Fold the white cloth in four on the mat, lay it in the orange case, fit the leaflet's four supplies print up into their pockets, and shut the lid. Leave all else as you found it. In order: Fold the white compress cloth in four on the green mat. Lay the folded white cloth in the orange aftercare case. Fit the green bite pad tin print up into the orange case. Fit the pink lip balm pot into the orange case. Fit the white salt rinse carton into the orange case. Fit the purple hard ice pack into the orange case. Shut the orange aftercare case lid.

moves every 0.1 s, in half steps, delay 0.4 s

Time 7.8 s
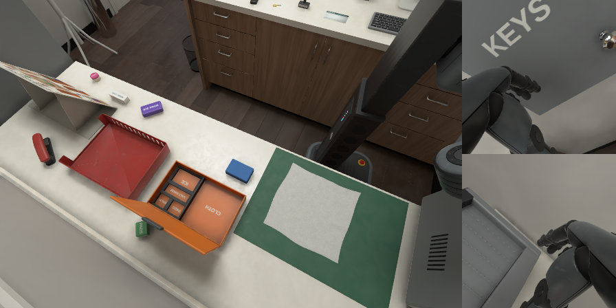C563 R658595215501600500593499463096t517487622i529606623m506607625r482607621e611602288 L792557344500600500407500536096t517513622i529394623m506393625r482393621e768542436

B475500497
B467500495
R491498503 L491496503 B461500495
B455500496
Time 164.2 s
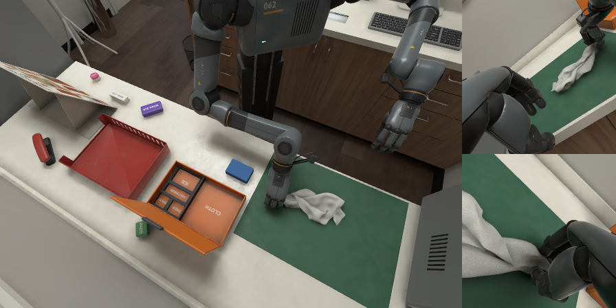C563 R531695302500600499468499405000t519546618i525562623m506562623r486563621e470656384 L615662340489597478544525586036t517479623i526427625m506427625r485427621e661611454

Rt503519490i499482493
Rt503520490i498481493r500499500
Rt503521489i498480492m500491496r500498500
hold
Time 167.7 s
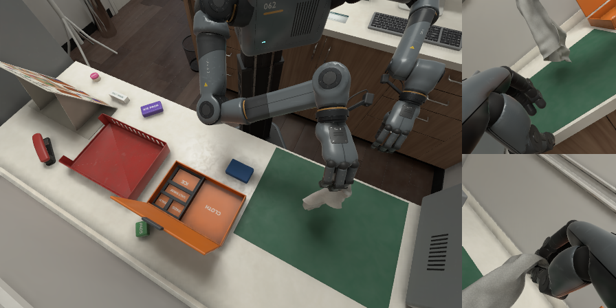C563 R554621290499590457498457410000t518547619i525561625m506559624r487554621e482636357 L615662339489597478544525586036t517479623i526427625m506427625r485427621e661611454

hold
hold
hold
hold
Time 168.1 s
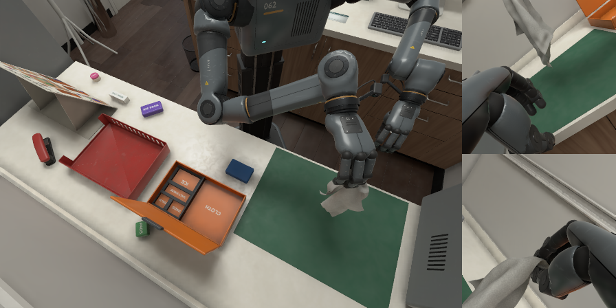C563 R557613289502586450502450414000t518547619i525561625m506559624r487554621e483633355 L615662339489597478544525586036t517479623i526427625m506427625r485427621e661611454

hold
hold
hold
hold
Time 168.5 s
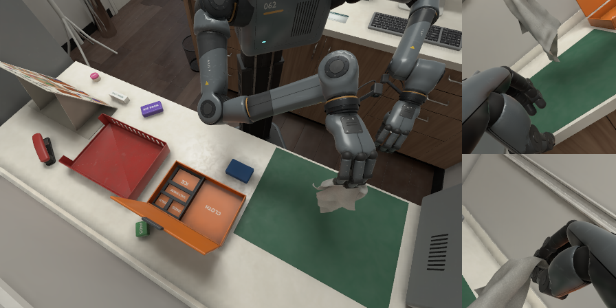C563 R557613288501586450502450414000t518547619i525561625m506559624r487554621e483633355 L615662339489597478544525586036t517479623i526427625m506427625r485427621e661611454

hold
hold
hold
hold
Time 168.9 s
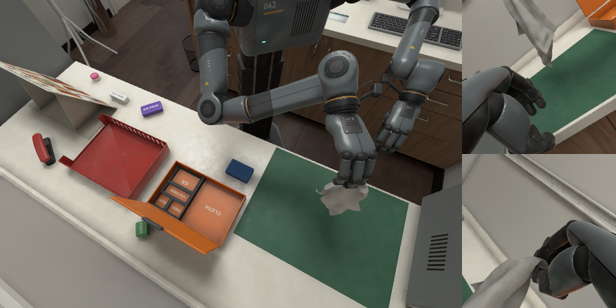C563 R557613288501586450502450414000t518547619i525561625m506559624r487554621e483633355 L615662339489597478544525586036t517479623i526427625m506427625r485427621e661611454

hold
hold
hold
hold
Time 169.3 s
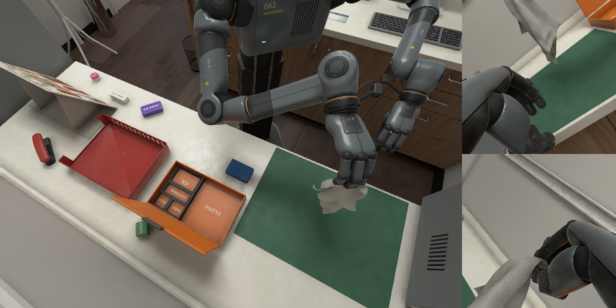C563 R557613288501587450502450414000t518547619i525561625m506559624r487554621e483633355 L615662339489597478544525586036t517479623i526427625m506427625r485427621e661611454

hold
hold
hold
hold
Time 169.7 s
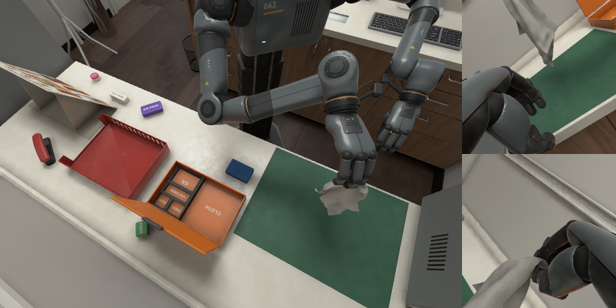C563 R557613288501587450502450414000t518547619i525561625m506559624r487554621e483633355 L615662339489597478544525586036t517479623i526427625m506427625r485427621e661611454

hold
hold
hold
hold
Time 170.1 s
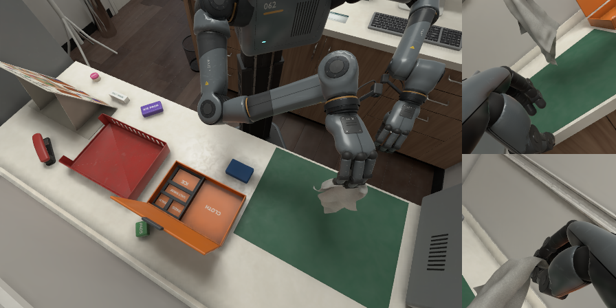C563 R557613288501586450502450414000t518547619i525561625m506559624r487554621e483633355 L615662339489597478544525586036t517479623i526427625m506427625r485427621e661611454

hold
hold
hold
hold
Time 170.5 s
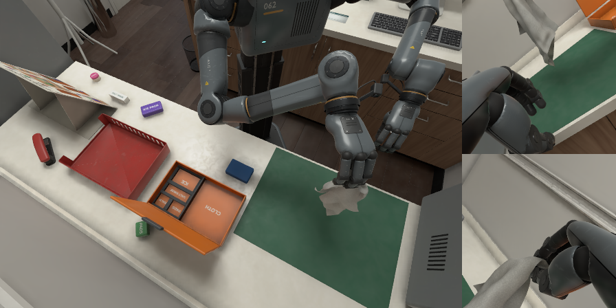C563 R557613288501587450502450414000t518547619i525561625m506559624r487554621e483633355 L615662339489597478544525586036t517479623i526427625m506427625r485427621e661611454

hold
R508508521500504500500
R520516545502506501500
R529522565502508501500
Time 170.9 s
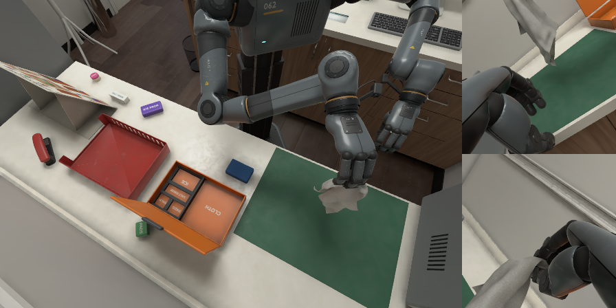C563 R557613288501587450502450414000t518547619i525561625m506559624r487554621e483633355 L615662339489597478544525586036t517479623i526427625m506427625r485427621e661611454

R531522572502510501500
R532524574502512499500e538512511
R532528570504512499500e538510513
R524540553506512500500e532514518
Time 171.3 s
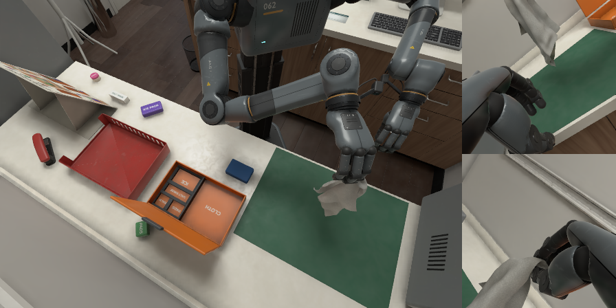C563 R559615293500587450500450413000t518547619i525561625m506559624r487554621e485634356 L615662339489597478544525586036t517479623i526427625m506427625r485427621e661611454

R514552531508512500500
R499560502511510499500
R486562475513508498500
R480564461513506498500
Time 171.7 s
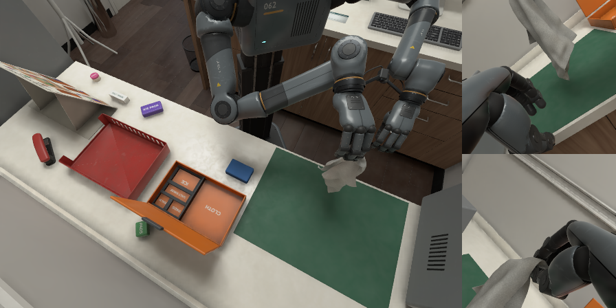C563 R566620308496587452493451413000t518547619i525561625m506559624r487554621e493637358 L615662340489597478544525586036t517479623i526427625m506427625r485427621e661611454

R479562458511506499500
R478560460511506499500e477510506
R476558460511506497500e478508504
R477556458511506497500
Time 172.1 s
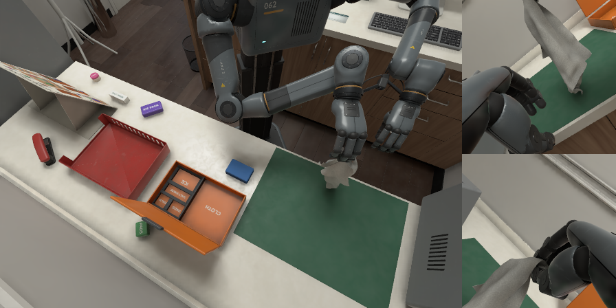C563 R567633310494591459486458410000t518547619i525561625m506559624r487554621e494641363 L615662340489597478544525586036t517479623i526427625m506427625r485427621e661611454

R478556456511506497500
R478558456511506497500
R477556458511504497500
R477554458509504497500
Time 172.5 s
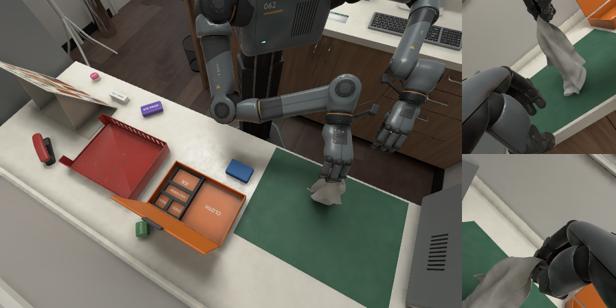C563 R562646302493594467481466408000t518547619i525561625m506559624r487554621e490644365 L615662339489597478544525586036t517479623i526427625m506427625r485427621e661611454

R478552460509504497500
R478550460509504498500
R480548461509504498500e496494493
R482544463507502498500e496492493
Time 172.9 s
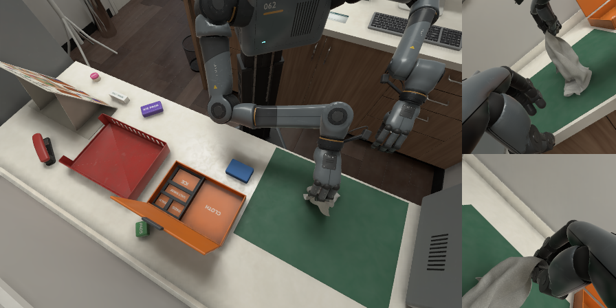C563 R556659293494597476477475406000t518547619i525561625m506559624r487554621e488645366 L615662339489597478544525586036t517479623i526427625m506427625r485427621e661611454

R484538470507502498500e497494495
R491522483
hold
hold
